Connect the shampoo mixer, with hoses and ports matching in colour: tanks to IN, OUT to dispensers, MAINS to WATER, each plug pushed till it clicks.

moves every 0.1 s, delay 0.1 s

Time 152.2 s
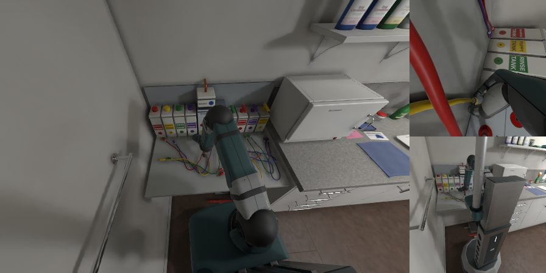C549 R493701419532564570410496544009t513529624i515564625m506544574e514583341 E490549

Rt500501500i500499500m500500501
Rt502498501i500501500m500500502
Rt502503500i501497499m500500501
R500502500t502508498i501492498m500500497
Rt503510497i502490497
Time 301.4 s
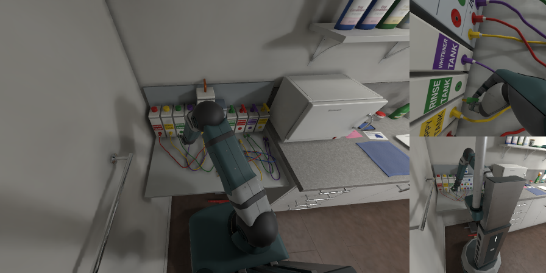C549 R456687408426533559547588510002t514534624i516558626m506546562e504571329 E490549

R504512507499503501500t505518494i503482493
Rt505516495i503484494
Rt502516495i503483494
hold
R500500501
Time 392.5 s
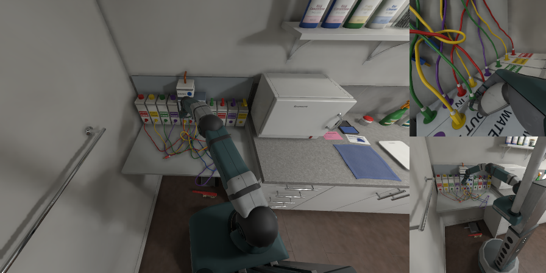C549 R470675450540570559412547504001t520536624i516560626m507545563e507596343 E490549

R504497509501501501500
R504497510
R504497512
R506496513
R506496514502501501500
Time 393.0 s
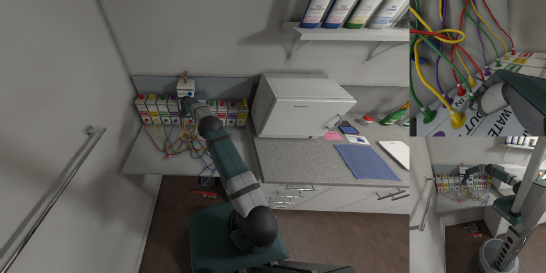C549 R470675451540571558412547504001t521537623i516560626m507545563e507598345 E490549

R506496514
R506496513502501501500
hold
R506498512
R505498512
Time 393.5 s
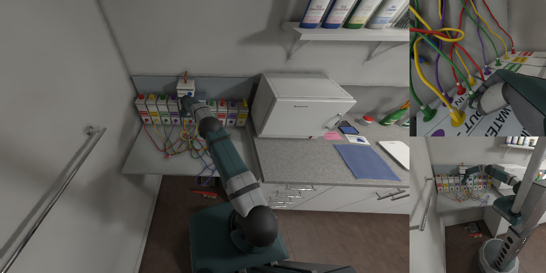C549 R471674452541571558412547504000t524539623i516562626m507545563e507600345 E490549

R504499510
R502499505502500501500
R501499501
R502499500
hold
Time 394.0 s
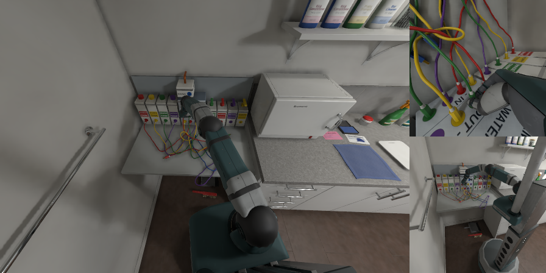C549 R470674451540570559412547504000t523539623i516562626m507545563e507598344 E490549

R501499502
hold
R501499502500500500500
hold
hold
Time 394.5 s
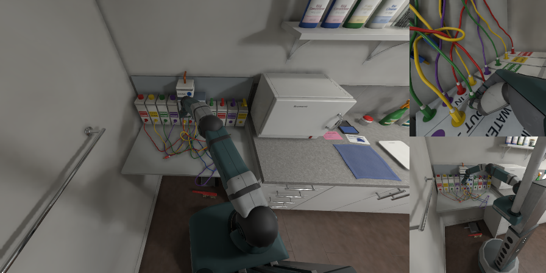C549 R470674451540570559412547504000t522538623i515562626m507545563e507597344 E490549

R501499501t500531484i507464481
R500499499t499511496i502487496
Rt500499500i500501500
Rt500497500i499503500
Rt500496500i500505500
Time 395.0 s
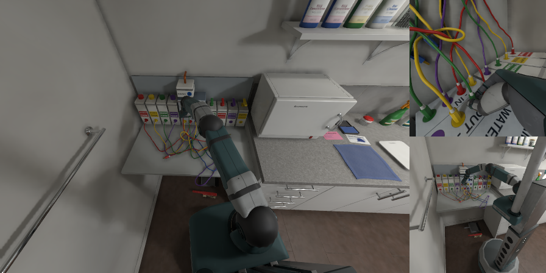C549 R470674450540570559412547504003t522536624i515563626m507545563e507597343 E490549

R499498499t497492500i500506499m500499505
R496492496500499500500t495492500i500506499m500499504
R493485492t495495501i500506500m499499507
R502479484501501501500t496498501i499506500
R517477478501504503500i500501500m499501504
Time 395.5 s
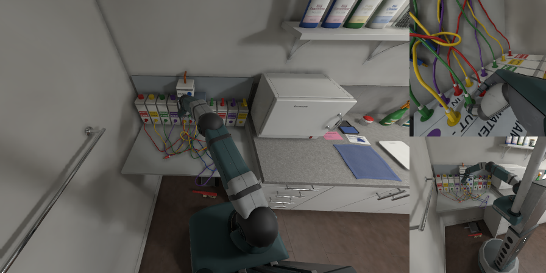C549 R468670448539570560411546504014t517527624i515569625m506544568e507593342 E490549

R532481477502508505500i500497500m500500502
R540488481503511506500t499500500m500500502
R542495486503513507500i500497500m500500502
R543498489503514507500i500498500m500500502
R544501490504514508500m500500502
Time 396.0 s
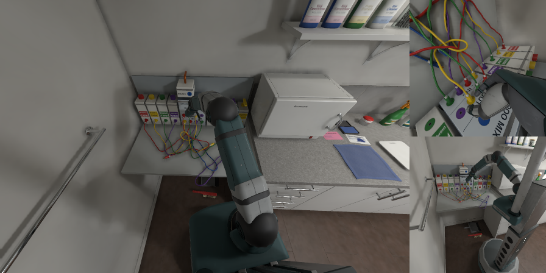C549 R486663438542571556409537522013t515527625i515567625m506544572e515571334 E490549

R544504491504514508500
R543506492504514508500
R543508492504514508500m500500501
R543510493504514508500
R544513493504514507500
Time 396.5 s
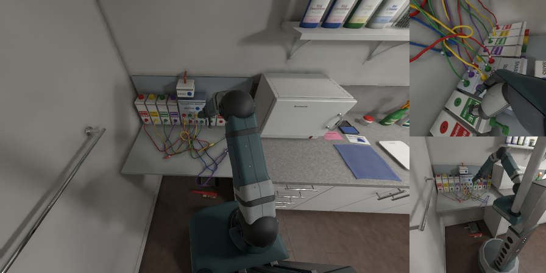C549 R508666434545573551414521546013t515527625i515567625m506544574e524563331 E490549

R544515494505514507500
R544516494505514507500
R544519494505514507500
R543522494505513507500
R542525494505513506500
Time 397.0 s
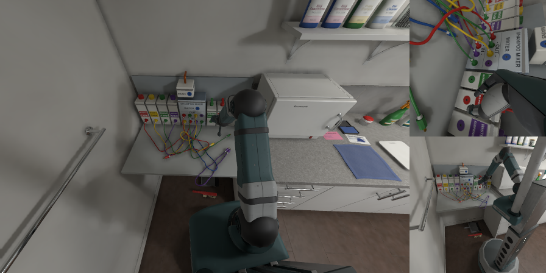C549 R530675431547576545426505568012t515527625i515567625m506544574e533563333 E490549

R540527494505511505500
R530523496503508503500
R518516498501504501500
R508507499
hold
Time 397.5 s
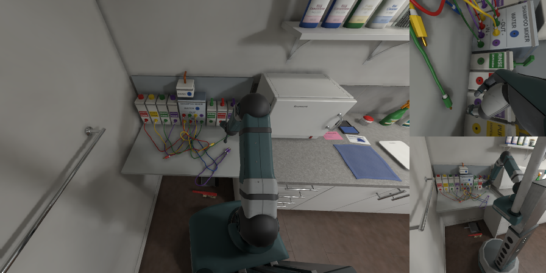C549 R544686428548577543437497577012t515527625i515567625m506544574e539569338 E490549

R501500500500500500500
hold
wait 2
R500501499
R500504498
R500507496
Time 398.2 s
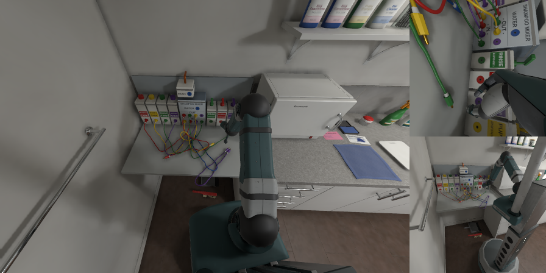C549 R545686428548577543437497577012t515527625i515567625m506544574e540570338 E490549

R500510494
R500513493
R500516493
R500519493
R500521494
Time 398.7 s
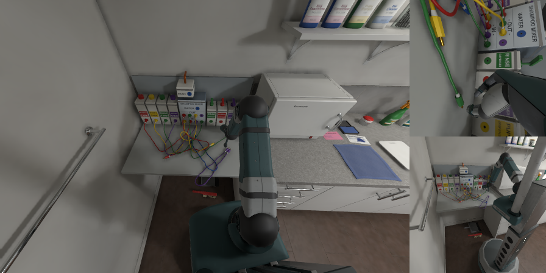C549 R545694425548577543437497577012t515527625i515567625m506544574e540574341 E490549

R500522496
R500518498
R500512499
R500505499
hold
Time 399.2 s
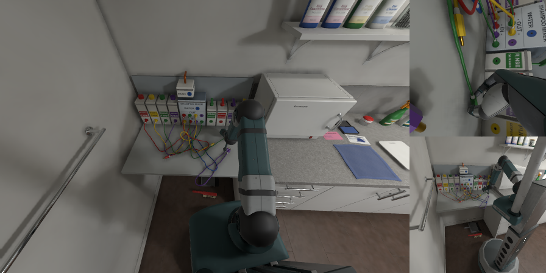C549 R545701424548576543437497577012t513528624i515567625m506544574e540579344 E490549

Rt503499500
Rt503505500i500495500
hold
Ri500495500
Rt503505500i501494500
Rt502505500i501493500
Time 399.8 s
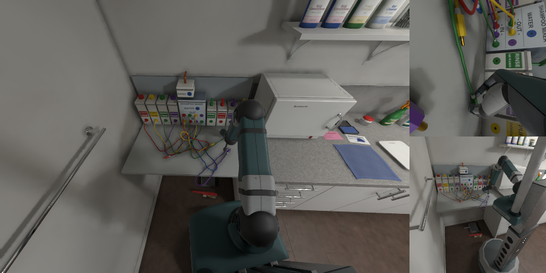C549 R545701424548576543437496577008t513531624i515564626m506544574e540579344 E490549

Rt502505500i501492499
R500504500t502505500i501491499
Rt502505498i502490497
Rt503517494i503480493m500500497
Rt505528488i506470486
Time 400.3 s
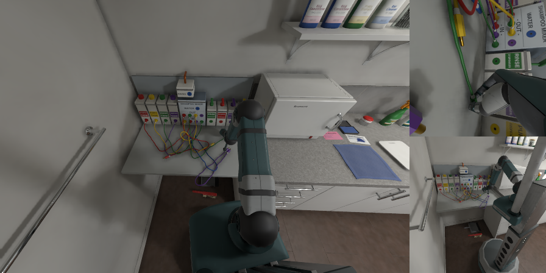C549 R545701424548576543437496577003t514534625i515561627m506544574e540579344 E490549

Rt505530486i507468484m500500497
Ri507467484m500500497
Rm500500497
Rm500500497
Rm500500497
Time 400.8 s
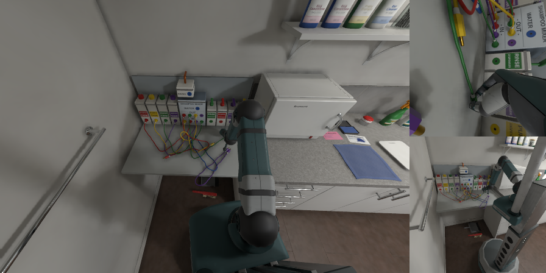C549 R545701424548576544437496577001t514536624i515560626m506544569e540579344 E490549

hold
Rt504528487m500500497
hold
Rm500500497
hold
Rt503522491i505474489
R501502498t501508498i501491498m500500501
R501501498t500499500i500501500
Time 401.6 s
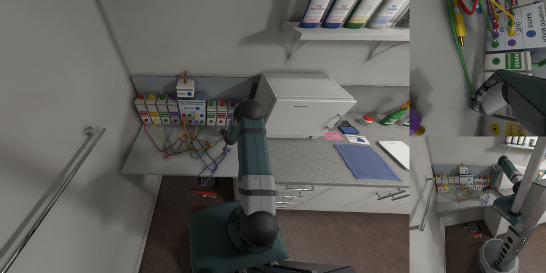C549 R545701424548576544437496577001t514536624i515560626m507544564e540579344 E490549

Rt500497500i500503500
R500501500t500495499i499505499
Rt502503500i501492498m500499509
Rt503512497i503484495m500499507
Rt503519495i504477493m500500502
